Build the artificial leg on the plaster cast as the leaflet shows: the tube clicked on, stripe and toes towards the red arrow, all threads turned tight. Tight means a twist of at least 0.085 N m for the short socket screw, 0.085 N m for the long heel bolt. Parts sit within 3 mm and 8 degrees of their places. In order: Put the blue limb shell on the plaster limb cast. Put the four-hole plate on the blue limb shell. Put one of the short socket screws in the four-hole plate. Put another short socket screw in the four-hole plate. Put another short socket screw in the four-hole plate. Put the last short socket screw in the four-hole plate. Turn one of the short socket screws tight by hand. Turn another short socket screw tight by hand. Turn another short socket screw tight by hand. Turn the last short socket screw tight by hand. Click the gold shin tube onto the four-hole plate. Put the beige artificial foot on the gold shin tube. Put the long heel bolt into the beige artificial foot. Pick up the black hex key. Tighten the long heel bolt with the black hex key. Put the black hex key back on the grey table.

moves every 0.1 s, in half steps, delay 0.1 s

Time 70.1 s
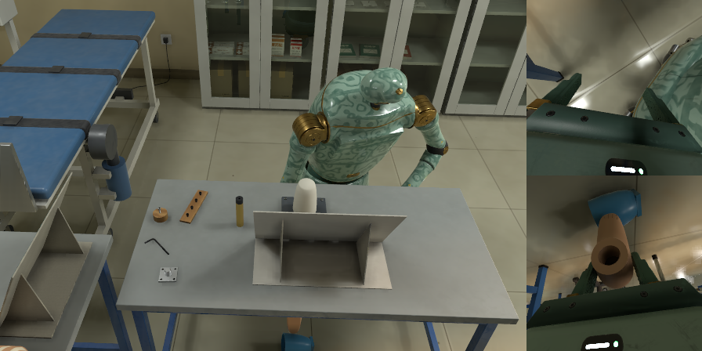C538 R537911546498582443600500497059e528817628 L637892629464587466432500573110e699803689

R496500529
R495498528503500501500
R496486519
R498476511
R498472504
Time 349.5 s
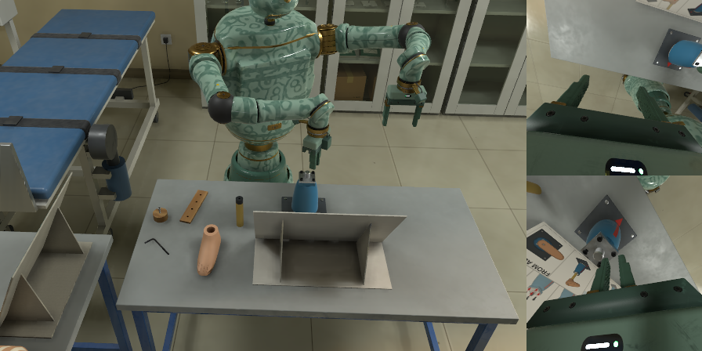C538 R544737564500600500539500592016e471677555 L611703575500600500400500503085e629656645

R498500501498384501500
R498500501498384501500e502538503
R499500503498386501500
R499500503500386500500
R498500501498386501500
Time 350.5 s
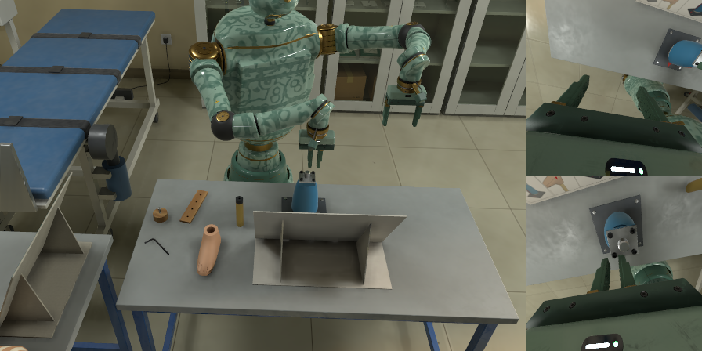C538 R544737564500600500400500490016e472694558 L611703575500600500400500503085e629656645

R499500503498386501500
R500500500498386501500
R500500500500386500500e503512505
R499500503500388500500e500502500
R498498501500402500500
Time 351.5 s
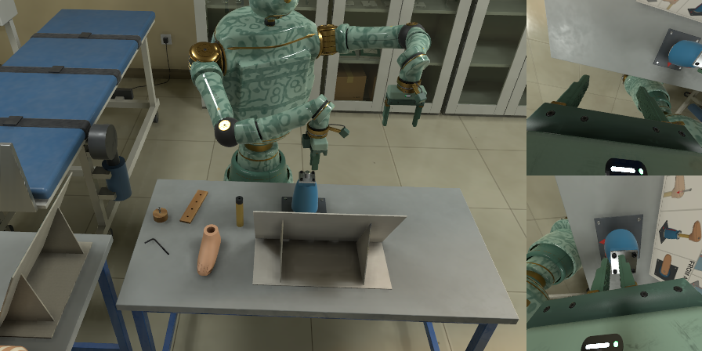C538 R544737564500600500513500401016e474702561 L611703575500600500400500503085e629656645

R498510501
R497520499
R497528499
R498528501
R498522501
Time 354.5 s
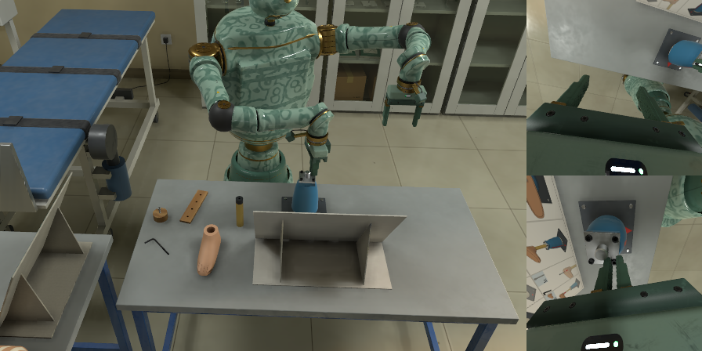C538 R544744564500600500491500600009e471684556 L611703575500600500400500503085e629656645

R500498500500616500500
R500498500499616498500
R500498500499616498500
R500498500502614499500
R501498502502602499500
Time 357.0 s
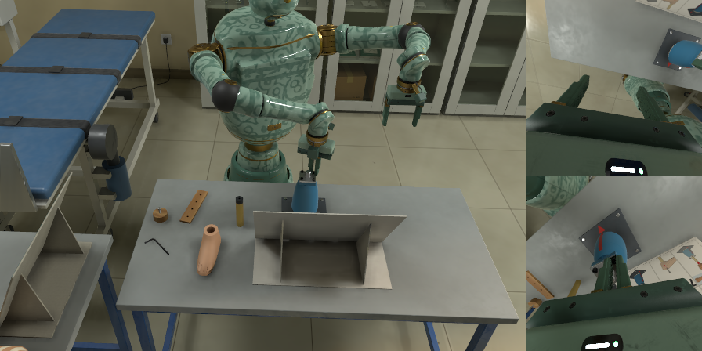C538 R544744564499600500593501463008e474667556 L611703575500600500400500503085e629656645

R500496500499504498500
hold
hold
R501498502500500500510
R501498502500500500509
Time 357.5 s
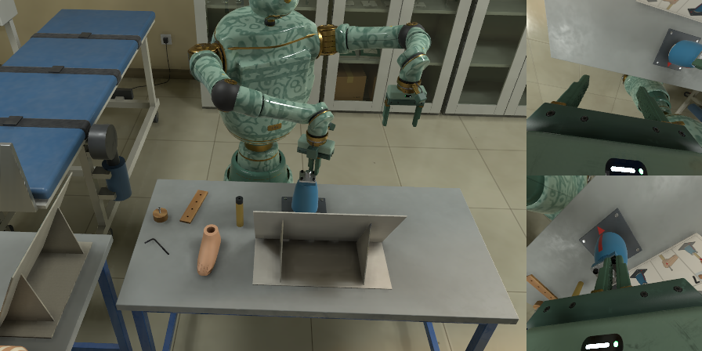C538 R544744564500600500592500461008e474666556 L611703575500600500400500503085e629656645

hold
hold
R498496501
R498488501
R497476499
R490458500e483484497
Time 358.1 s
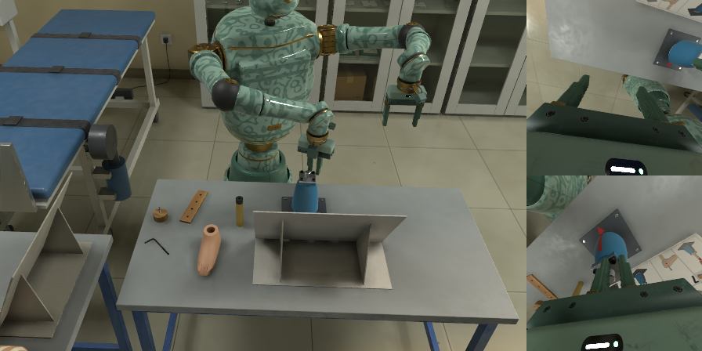C538 R544743564500600500592500461017e474666556 L611703575500600500400500503085e629656645

R477444499500498500533e471472496
R448442492500494500500
R418452483500490500500
R393474474500488500500
R378494467501486502500
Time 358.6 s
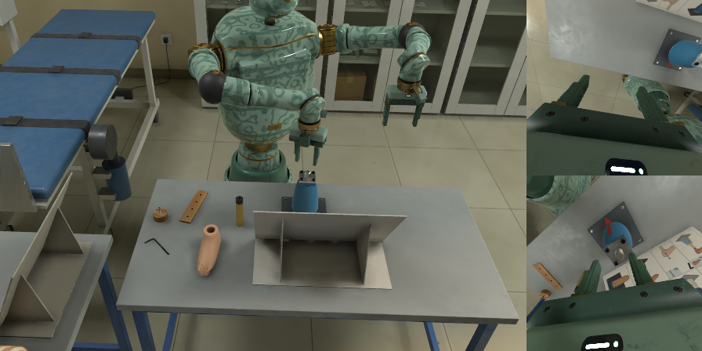C538 R534730562500600500593500464050e463659555 L611703575500600500400500503085e629656645

R373514463501482502500
R373530463501482502500
R376546461501482502500
R382556462499484503500
R396566464499486503500
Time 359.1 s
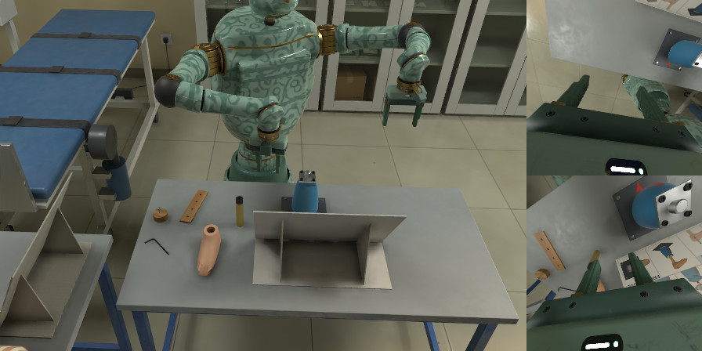C538 R503734552501600500598499478050e431664555 L611703575500600500400500503085e629656645

R414568469499490503500
R442556479498494501500
R469536490
R488518496500498500500
hold
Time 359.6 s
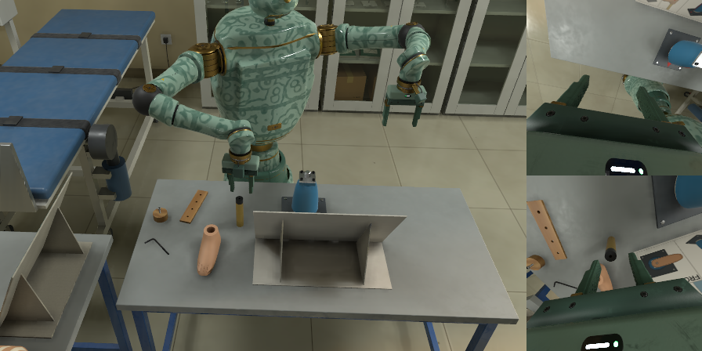C538 R484749545500600500599500486050e415673560 L611703575500600500400500503085e629656645

R498500501
hold
hold
R498506501
R497518499498502501500
R496534501
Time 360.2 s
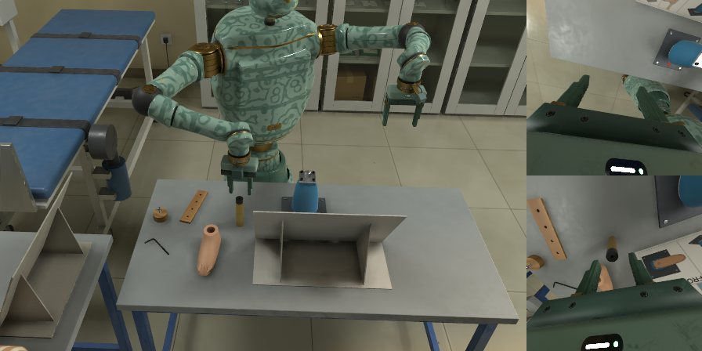C538 R484750545500600500599500487050e415674560 L611703575500600500400500503085e629656645

R493544500500502500500
R494548502500502500500
R496544501
R498540501
R500534500
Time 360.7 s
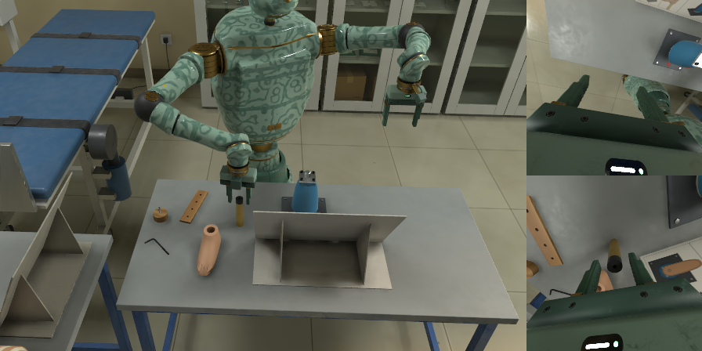C538 R482761545500600500599500485050e416679560 L611703575500600500400500503085e629656645

R498526501
R498516501
hold
R500500500
hold
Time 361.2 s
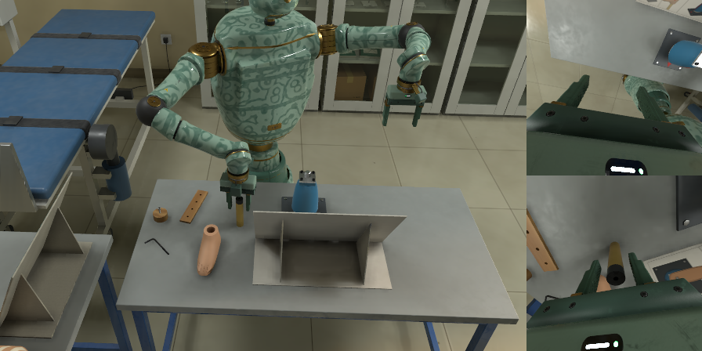C538 R482767546500600500599500485050e417682560 L611703575500600500400500503085e629656645

R500500500500500500460
R500500500500500500460
R500498500500500500468
hold
hold
hold
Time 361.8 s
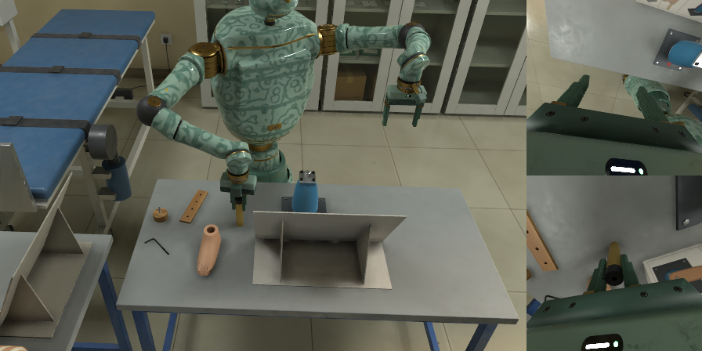C538 R482767545500600500599500485024e417682560 L611703575500600500400500503085e629656645

R499490503
R499478503
R502454499500494500500
R508430497500484500500
R523406494500468500500
R537396494501456502500
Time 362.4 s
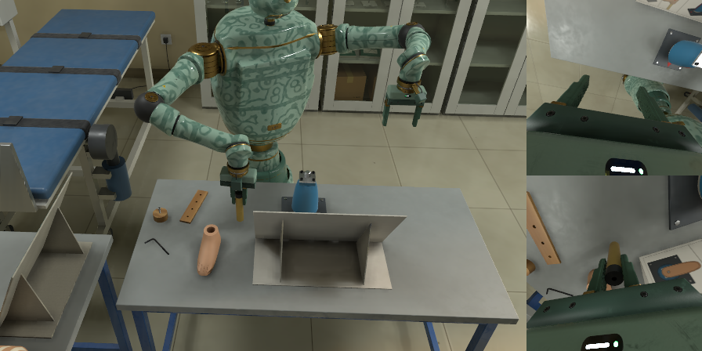C538 R483758545500600500600500490024e415678560 L611703575500600500400500503085e629656645

R557394498501440502500
R573400504500428500500
R586410512500418500500
R593420519498412501500
R600432526498412501500
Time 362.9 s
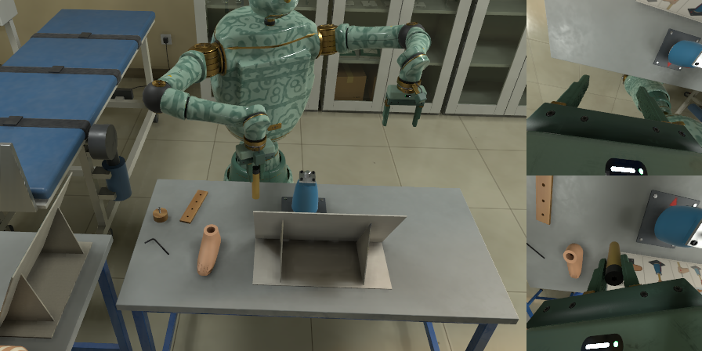C538 R498733545500600500589500545024e426668556 L611703575500600500400500503085e629656645

R605442533500414500500
R606450539500422500500
R606456542499432498500
R599466542499446498500
R587476540499460498500
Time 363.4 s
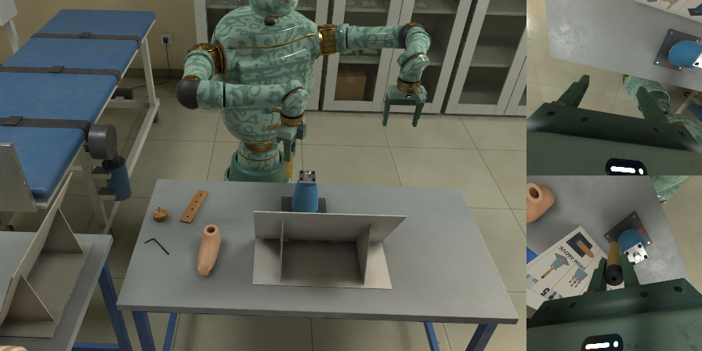C538 R525718553499600500536500593024e452662553 L611703575500600500400500503085e629656645

R561486529499474498500
R533494516499486498500
R512498507
hold
R500500500500500500500
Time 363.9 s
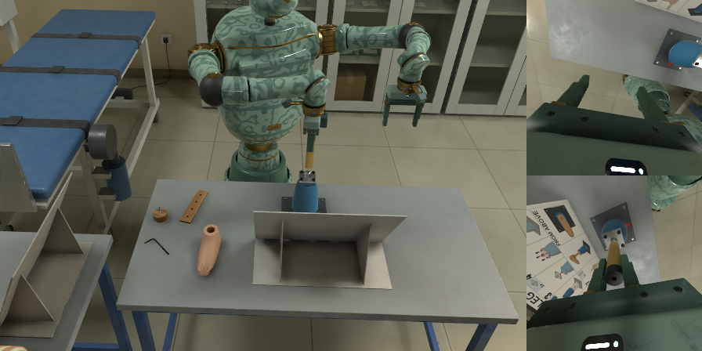C538 R539715559500600499515501599024e466661555 L611703575500600500400500503085e629656645

hold
hold
R497502502
R497506502
R496514501
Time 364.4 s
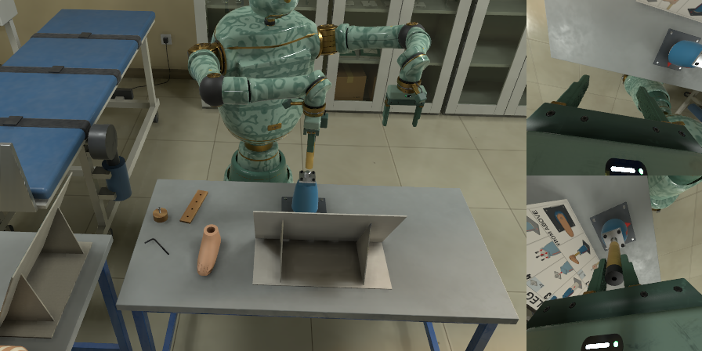C538 R539716559500600500515500599024e466661555 L611703575500600500400500503085e629656645

R494518502
R494520502
R497520502
R500516500
R500510500
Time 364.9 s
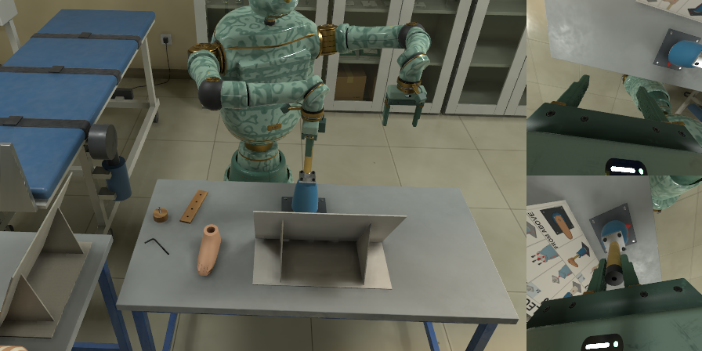C538 R538720560500600500515500599024e465664554 L611703575500600500400500503085e629656645

R498504501
hold
hold
R498500501
R498504501
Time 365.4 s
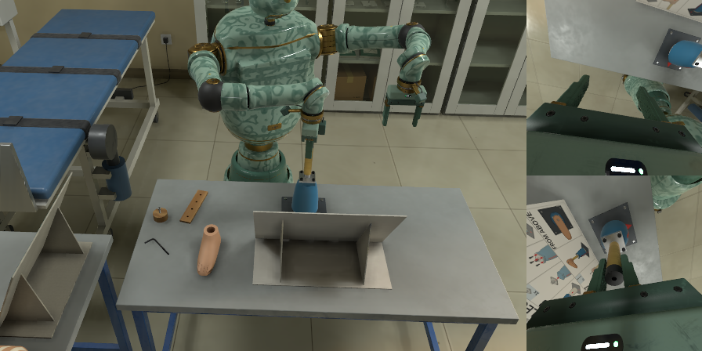C538 R538722560500600500515500599024e465665554 L611703575500600500400500503085e629656645

R498508501
R498512501
R498514501
R498516501
R500516500
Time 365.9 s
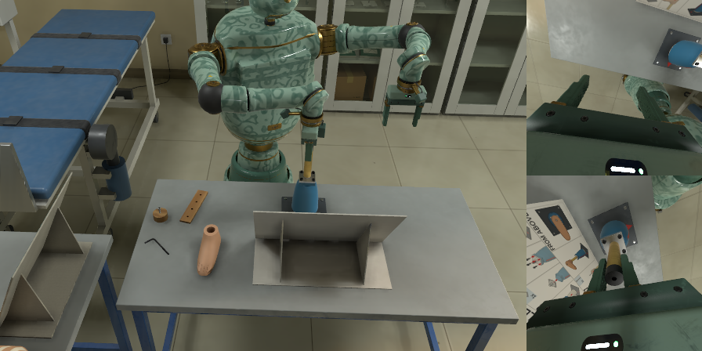C538 R538725560500600500515500599024e465667554 L611703575500600500400500503085e629656645

R498514501
R498518501
R500518500501500502500
R498518501
R498518501
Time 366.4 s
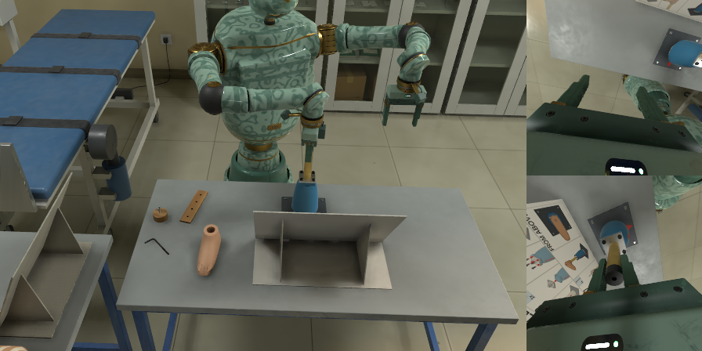C538 R538725559500600500515500599024e465668554 L611703575500600500400500503085e629656645

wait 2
R498514501
R498508501
R498504501
R498498501
R498492501
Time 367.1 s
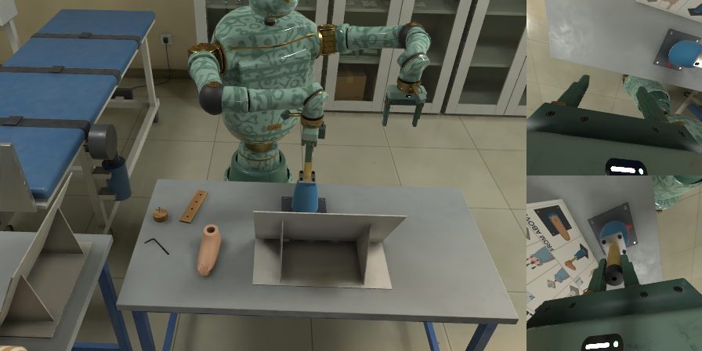C538 R538725559500600500515500599024e465668554 L611703575500600500400500503085e629656645

R498490501
R498490501
hold
hold
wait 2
R499500503
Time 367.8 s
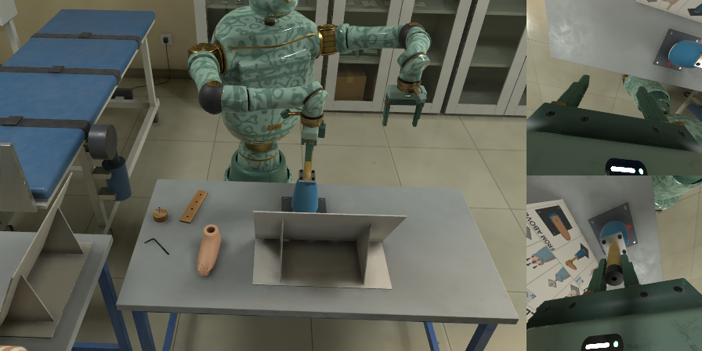C538 R538724559500600500515500599024e465667554 L611703575500600500400500503085e629656645

R499502503
R498504501
R498504501
R498502501
hold
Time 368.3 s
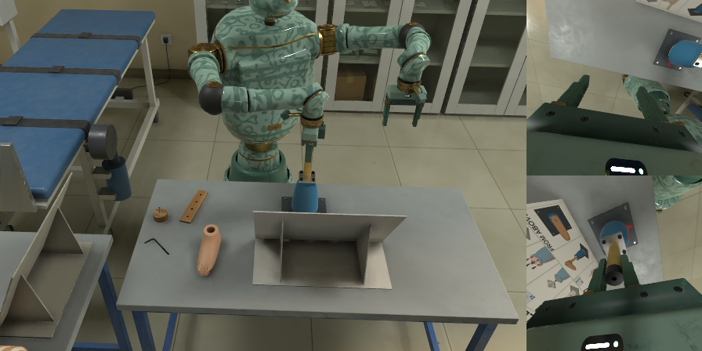C538 R538725559500600500515500599024e465668554 L611703575500600500400500503085e629656645

R498502501500500500526
hold
hold
hold
R499496503
R499488503
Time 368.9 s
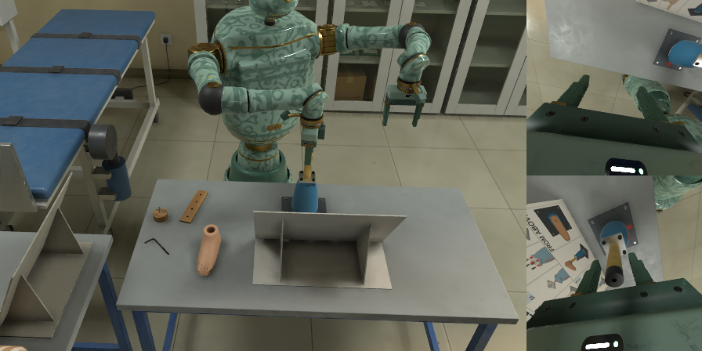C538 R538726559500600500515500599050e465668554 L611703575500600500400500503085e629656645

R499474503
R500456500
R498440501
R489436498500504500500
R474442491500510500540
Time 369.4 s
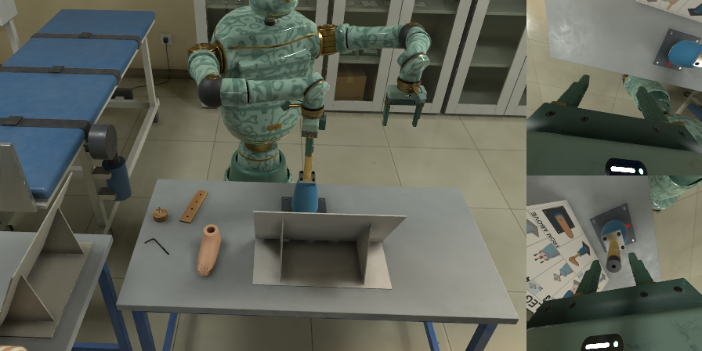C538 R538716560500600499515501599050e465662555 L611703575500600500400500503085e629656645

R447464476500516500500
R421488459502524499500e422498492
R401512444502534499500e405516492
R392528438501542502500
R390542434501550502500
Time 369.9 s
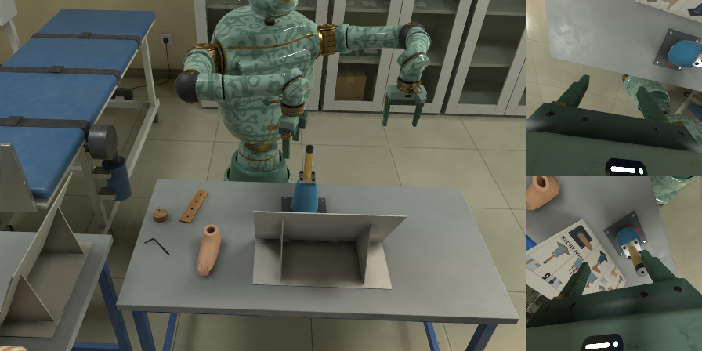C538 R520711549501600500536500593090e449658554 L611703575500600500400500503085e629656645

R396548435501556502500
R399556433500562500500
R401560432500566500500
R402564431500568500500
R405568432500568500500
